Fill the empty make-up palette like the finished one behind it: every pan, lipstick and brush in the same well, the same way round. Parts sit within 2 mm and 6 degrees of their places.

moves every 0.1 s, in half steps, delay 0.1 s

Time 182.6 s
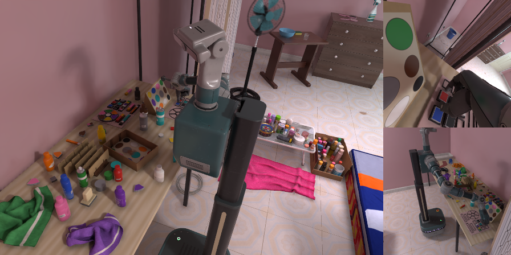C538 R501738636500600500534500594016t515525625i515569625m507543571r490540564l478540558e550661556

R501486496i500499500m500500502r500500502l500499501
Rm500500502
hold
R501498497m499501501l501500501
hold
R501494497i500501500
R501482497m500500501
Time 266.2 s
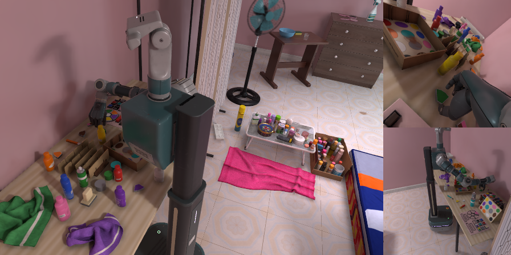C538 R398737548500600500487500401027t515518624i515576626m507544574r490540566l478539560e472684543

R503510497
R501512497
R499512498
R499512496
R501510497
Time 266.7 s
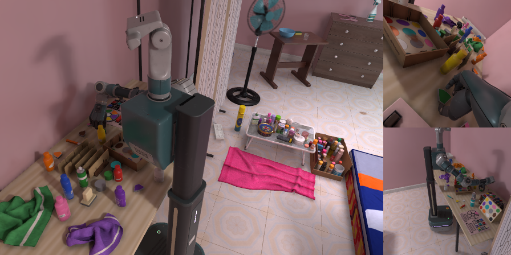C538 R399740547500600500488500401027t515518624i515576626m507544574r490540566l478539560e472685542

R501510497
R501510497
R501498497
hold
hold
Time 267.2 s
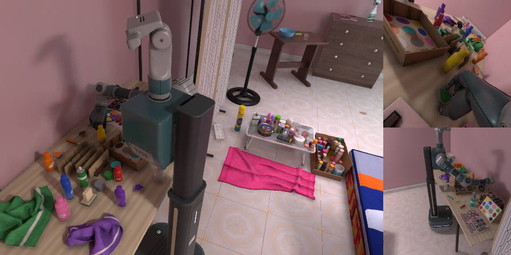C538 R399742547500600500488500401027t515518624i515576626m507544574r490540566l478539560e472685542

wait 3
Rt500501500i500499500
Rt500505500i500494500
hold
Rt500505500i500494500
R501498497t500504500i500494500
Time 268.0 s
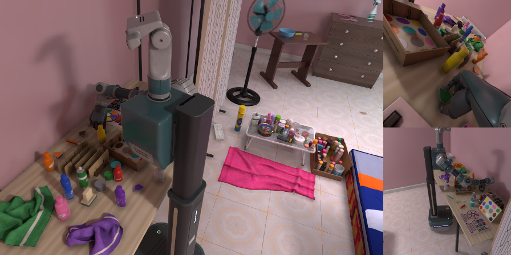C538 R399742547500600500488500401020t515523624i515571626m507544574r490540566l478539560e472685542

Rt500504500i500493500
Rt500502500i500496499
Rt501506499i501493498m500500498r500500498l501501498
Rt501508498i501493498m500500497r500500497
Rt501510498i501491498m500500497l501500497
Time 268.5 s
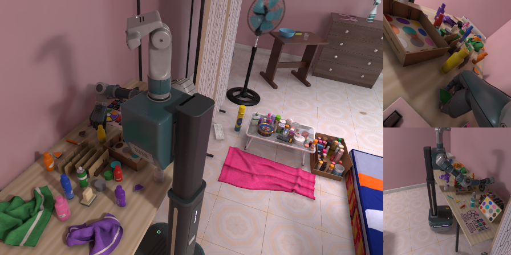C538 R399741547500600500488500401018t515523625i515568626m507544573r490540565l479539558e472685542

Rm500500497r500500497l500500498
Rt500508498m500500497r500500497l500500498
Rm500500497r500500497l500500498
hold
Rm500500497r499501498l500501498
hold
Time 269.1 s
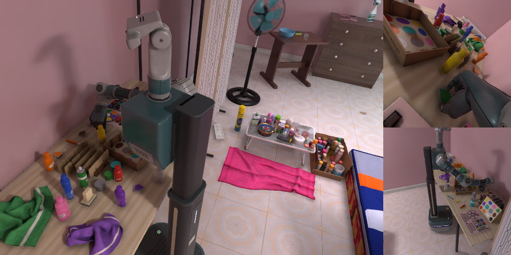C538 R399742547500600500488500401017t515524624i515568626m507544568r491540560l479540555e472685542

hold
R501482497m500501498r500501499l500501498
R506466498500502500500
R523452501500516500500
R547450503500530500500
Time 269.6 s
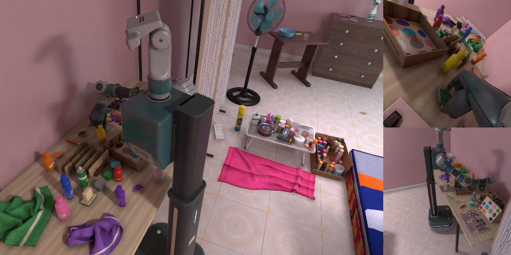C538 R399738547500600500487500401018t515524624i515568626m507545564r490541558l478541552e473684543

R575444509500546500500
R590440512498556501500
R597438514498562501500
R597436514498564501500
R598436516499564498500
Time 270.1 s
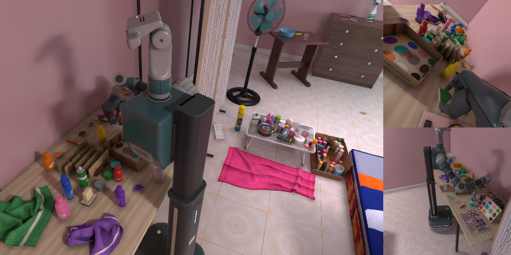C538 R417724550499600500449500414018t515524624i515568626m507545564r490542558l478541552e503687549

R597436520499564498500
R595442525497566499500
R592450529498564501500e640398498
R579466529500558500500e617400491
R564482523499548498500e586448474
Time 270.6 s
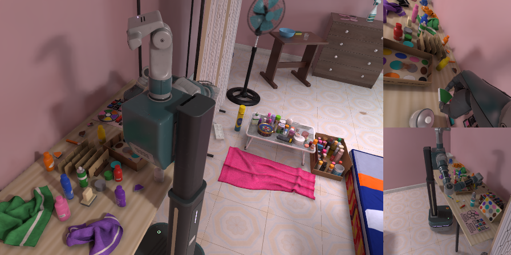C538 R442709556499600500411499455018t515524624i515568626m507545564r490542558l478541552e540671550

R558494523499544498500e560516453
R566498533499552498500e556550433
R578498544499562498500
R585496554499566498500
R583496559501568497500
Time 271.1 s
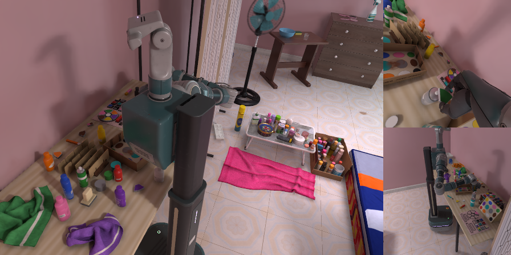C538 R458706565499600499400499499018t515524624i515568626m507545564r490541558l478541552e557671537

R578498565501568497500
R573502568501568497500
R570518572499568498500
R565538575499568498500
R563560574499564498500
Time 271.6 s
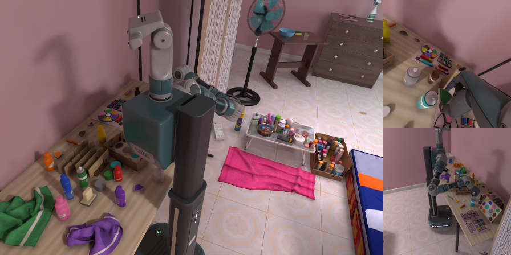C538 R478706581499600500417499556018t515524624i515568626m507545564r490541558l478541552e564679524

R556572574501562497500
R551576570501558497500
R546574569501554497500
R542566562499548498500
R535560554499542498500
